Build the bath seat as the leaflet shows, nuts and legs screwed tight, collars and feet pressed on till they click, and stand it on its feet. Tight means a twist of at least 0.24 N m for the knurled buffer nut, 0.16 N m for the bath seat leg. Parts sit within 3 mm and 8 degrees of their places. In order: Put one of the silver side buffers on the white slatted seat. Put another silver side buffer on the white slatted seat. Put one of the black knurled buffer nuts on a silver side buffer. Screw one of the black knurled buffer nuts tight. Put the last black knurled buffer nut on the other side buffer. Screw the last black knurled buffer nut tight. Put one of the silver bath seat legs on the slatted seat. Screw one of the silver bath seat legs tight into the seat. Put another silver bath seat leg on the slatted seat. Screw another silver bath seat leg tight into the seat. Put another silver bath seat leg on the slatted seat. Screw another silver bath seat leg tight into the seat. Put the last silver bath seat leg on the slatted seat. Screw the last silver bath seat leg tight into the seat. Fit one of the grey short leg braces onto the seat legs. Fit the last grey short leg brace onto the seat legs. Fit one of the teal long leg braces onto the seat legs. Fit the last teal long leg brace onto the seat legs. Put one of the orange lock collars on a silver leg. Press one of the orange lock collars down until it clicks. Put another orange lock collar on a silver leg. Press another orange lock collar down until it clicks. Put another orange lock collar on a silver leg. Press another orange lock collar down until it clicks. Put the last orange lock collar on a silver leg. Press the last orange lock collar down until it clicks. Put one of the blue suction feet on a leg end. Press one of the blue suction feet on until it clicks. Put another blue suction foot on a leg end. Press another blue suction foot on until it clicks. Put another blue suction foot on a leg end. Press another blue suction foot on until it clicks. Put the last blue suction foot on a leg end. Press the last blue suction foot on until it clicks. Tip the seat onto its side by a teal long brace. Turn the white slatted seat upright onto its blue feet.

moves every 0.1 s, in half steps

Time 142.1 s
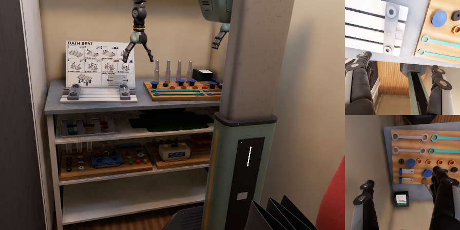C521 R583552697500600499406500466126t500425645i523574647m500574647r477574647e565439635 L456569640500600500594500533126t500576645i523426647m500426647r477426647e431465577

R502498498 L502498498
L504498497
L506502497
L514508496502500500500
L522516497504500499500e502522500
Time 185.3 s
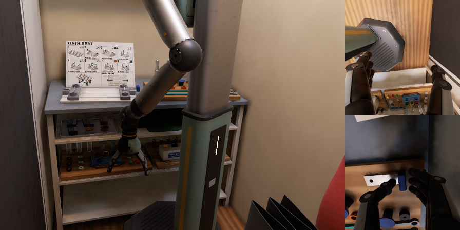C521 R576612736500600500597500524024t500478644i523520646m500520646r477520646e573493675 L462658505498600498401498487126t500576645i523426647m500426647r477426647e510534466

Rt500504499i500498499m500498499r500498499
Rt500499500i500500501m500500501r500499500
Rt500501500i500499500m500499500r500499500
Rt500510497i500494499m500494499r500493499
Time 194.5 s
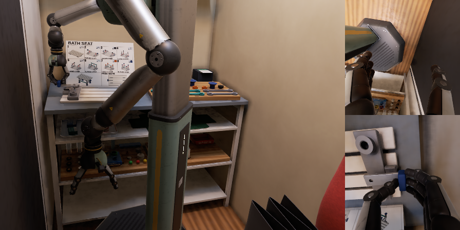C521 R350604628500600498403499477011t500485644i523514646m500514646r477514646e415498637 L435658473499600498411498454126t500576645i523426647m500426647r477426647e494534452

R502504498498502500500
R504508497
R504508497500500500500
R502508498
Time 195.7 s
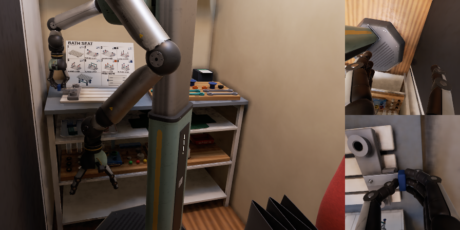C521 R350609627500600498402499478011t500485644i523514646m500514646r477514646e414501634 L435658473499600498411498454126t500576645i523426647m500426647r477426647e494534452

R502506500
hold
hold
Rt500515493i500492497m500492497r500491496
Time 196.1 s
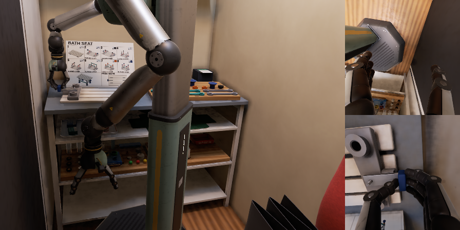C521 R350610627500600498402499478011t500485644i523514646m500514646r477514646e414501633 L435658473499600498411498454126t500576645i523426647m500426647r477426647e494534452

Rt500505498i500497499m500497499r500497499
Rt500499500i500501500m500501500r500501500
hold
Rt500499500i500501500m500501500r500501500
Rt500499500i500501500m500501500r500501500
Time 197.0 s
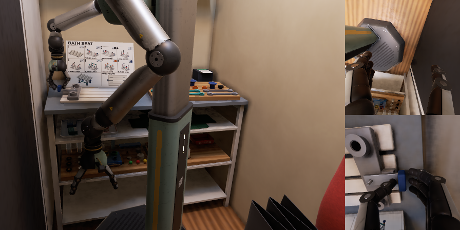C521 R350610627500600498402499478030t500475644i523523646m500523646r477523646e414501633 L435658473499600498411498454126t500576645i523426647m500426647r477426647e494534452

Ri500510500m500511500r500510500
Ri500507500m500507500
hold
Rt500498500
Rr500501500
hold
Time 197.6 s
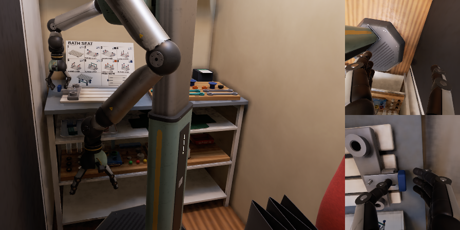C521 R350610627500600498402499478047t500467645i523532647m500532646r477532646e414501633 L435658473499600498411498454126t500576645i523426647m500426647r477426647e494534452

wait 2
R502494500
R502476500502500500500
R506458499504498499500
R521442505502492502500
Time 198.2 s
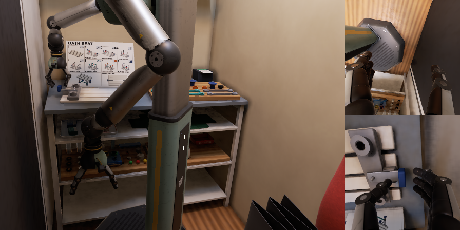C521 R350606628500600499403500477047t500467645i523532647m500532646r477532646e415499636 L435658473499600498411498454126t500576645i523426647m500426647r477426647e494534452

R540438510500484500500
R562452519500476500500e551464567
R574476521500470500500e556472562
R580494522500468498500
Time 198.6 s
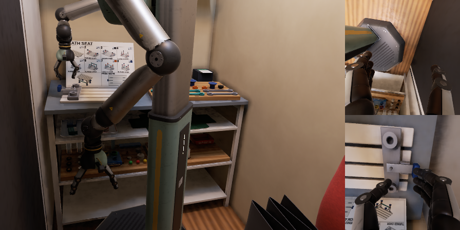C521 R362596631499600500408499461047t500467645i523532647m500532646r477532646e426492650 L435658473499600498411498454126t500576645i523426647m500426647r477426647e494534452

R570506520500472498500
R551520514500480498500
R527526506500488500500
R512518502
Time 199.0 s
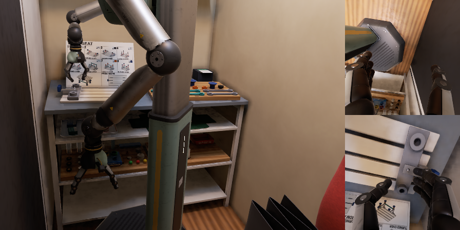C521 R373600635499600500415499447047t500467645i523532647m500532646r477532646e434492656 L436658473499600498411498454126t500576645i523426647m500426647r477426647e494534452

R504504499
hold
hold
hold
B499499493
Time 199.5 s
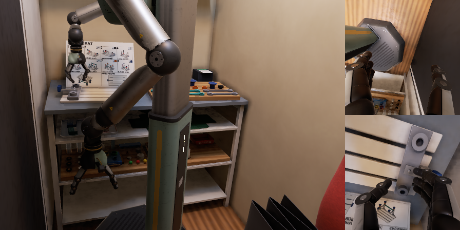C521 R374601635500600500415500447047t500467645i523532647m500532646r477532646e435492656 L435658473499600498411498454126t500576645i523426647m500426647r477426647e494534452

B497496480
B495493465
B493491453
B491489443
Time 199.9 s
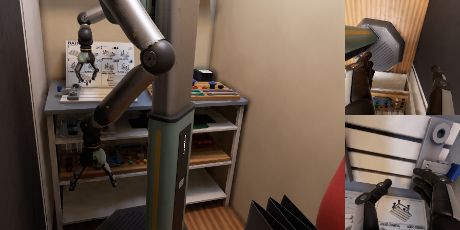C521 R387601646500600500411500455047t500467645i523532647m500532646r477532646e450492661 L433658478499600498407498463126t500576645i523426647m500426647r477426647e490534452

B489487434
B489486430
B489486427
B489487429
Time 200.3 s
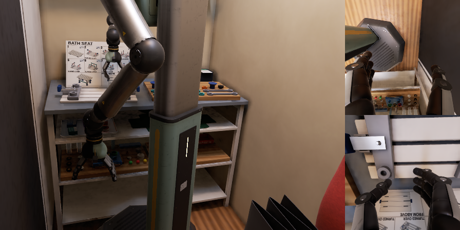C521 R422601665499600500403499475047t500467645i523532647m500532646r477532646e486492667 L432658492498600498401498483126t500576645i523426647m500426647r477426647e481534455

B489487433
B491488441
B493491451
B494493462
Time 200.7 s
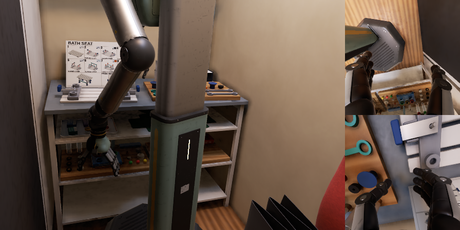C521 R454601676499600500400499493047t500467645i523532647m500532646r477532646e518492666 L432658504498600498400498501126t500576645i523426647m500426647r477426647e474534458

B496495475
hold
hold
hold
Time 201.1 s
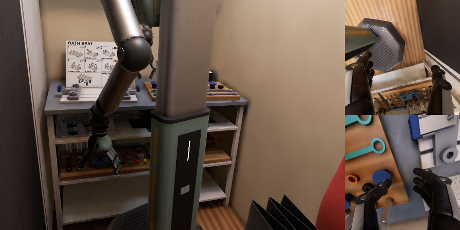C521 R462601677499600500400499497047t500467645i523532647m500532646r477532646e525492665 L433658507498600498400498506126t500576645i523426647m500426647r477426647e472534459

hold
hold
hold
R512480500500494500500
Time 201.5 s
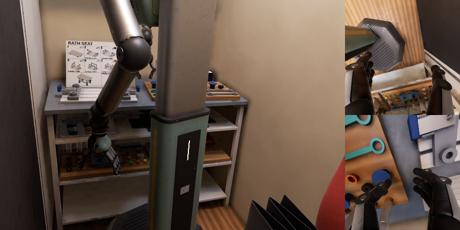C521 R462601677500600500400500497047t500467645i523532647m500532646r477532646e525492665 L433658506498600498400498506126t500576645i523426647m500426647r477426647e472534459

R529464504500484500500
R558464509500470500500
R589470515500454500500
R612482519500442498500
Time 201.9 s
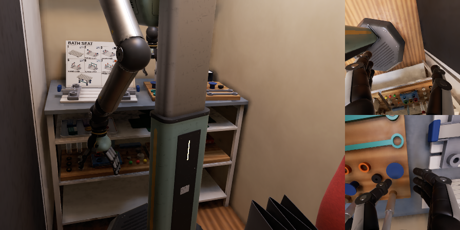C521 R474594680499600500403500475047t500467645i523532647m500532646r477532646e538487666 L432658506498600498400498506126t500576645i523426647m500426647r477426647e472534459

R623490522500438498500
R623498522498436500500e592474482
R623500524500434500500e589474476
R620502520500434500500
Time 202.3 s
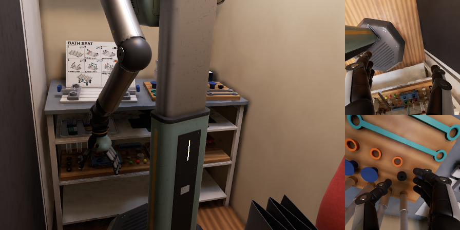C521 R500593686499600500426500433047t500467645i523532647m500532646r477532646e558481662 L433658507498600498400498506126t500576645i523426647m500426647r477426647e472534459

R624502519500434498500
R623502522500436498500
R625500521500434500500
R622500520500434500500
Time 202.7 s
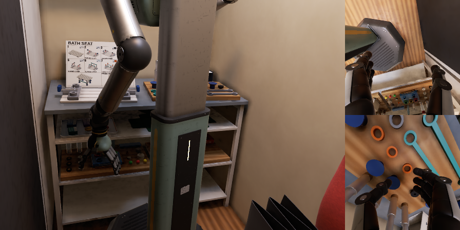C521 R528594691499600500467500406047t500467645i523532647m500532646r477532646e575478654 L433658507498600498400498506126t500576645i523426647m500426647r477426647e472534459

R625502521500434498500
R621502522500434500500
R622502520500434500500
R623504522500434500500
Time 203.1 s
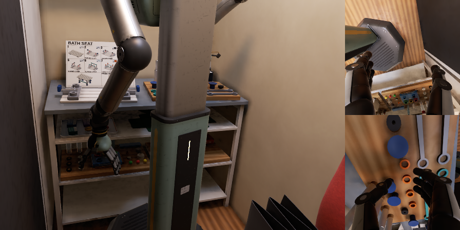C521 R555595697499600500516500401047t500467645i523532647m500532646r477532646e586477647 L433658506498600498400498506126t500576645i523426647m500426647r477426647e472534459

R623510522500434498500
R612516519502440498500
R590522517502450500500
R562528511502466500500
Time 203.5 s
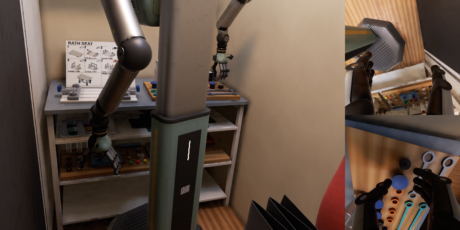C521 R579599702500600500557500418047t500467645i523532647m500532646r477532646e588478645 L433658506498600498400498506126t500576645i523426647m500426647r477426647e472534459

R531528505500482500500
R514516500500492498500
hold
R499498496502500500500
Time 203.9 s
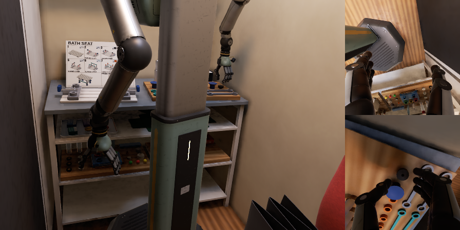C521 R583603703500600500564500423047t500467645i523532647m500532646r477532646e586480646 L433658507498600498400498506126t500576645i523426647m500426647r477426647e472534459

hold
R500498498
R498500498
R496514499
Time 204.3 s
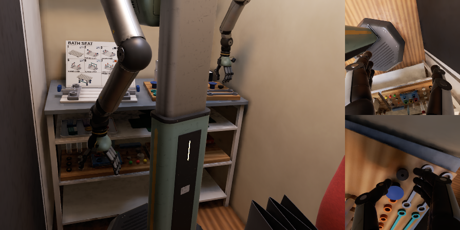C521 R584603702500600500564500423047t500467645i523532647m500532646r477532646e586480646 L433658506498600498400498506126t500576645i523426647m500426647r477426647e472534459

R493528497
R495536497
R497534496
R500528498
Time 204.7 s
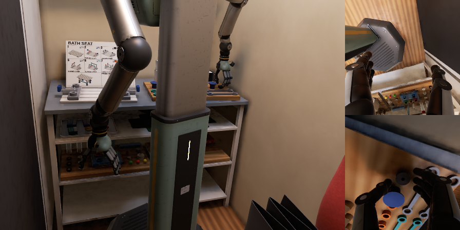C521 R583611702500600500564500423047t500467645i523532647m500532646r477532646e582483649 L433658507498600498400498506126t500576645i523426647m500426647r477426647e472534459

R498520498
R498510498
hold
hold
hold
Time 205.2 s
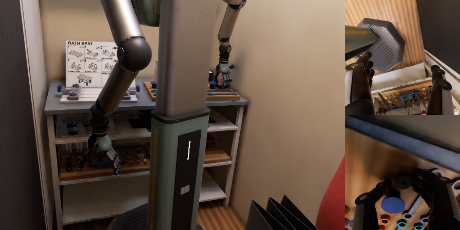C521 R583614702500600500564500423047t500467645i523532647m500532646r477532646e580486650 L433658506498600498400498506126t500576645i523426647m500426647r477426647e472534459

hold
Rt500503500i500497500m500497500r500497500
Rt500507500i500493500m500493500r500493500
Rt500510500i500490500m500490500r500490500
Rt500512500i500488500m500488500r500489500
Rt500502500i500499500m500499500r500499500
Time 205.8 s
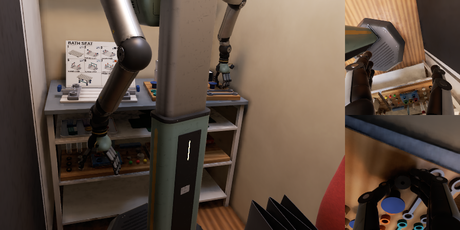C521 R583614702500600500564500423031t500474645i523523647m500524647r477523646e580485650 L433658506498600498400498506126t500576645i523426647m500426647r477426647e472534459

Rt500504499i500499500m500498500r500499500
Rt500508497i500499499m500496498r500499499
Rt500510497i500496499m500494498r500496499
R500492498
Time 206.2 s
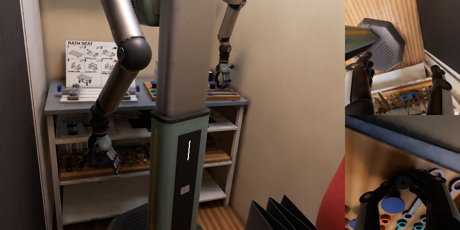C521 R583614702500600500564500423029t500478644i523521646m500525647r477521646e580485650 L433658506498600498400498506126t500576645i523426647m500426647r477426647e472534459

R500482498t500508498i500496499m500491498r500496499
R499474496m500489497
R497476496i500497499
R500482498m500488497r500498500
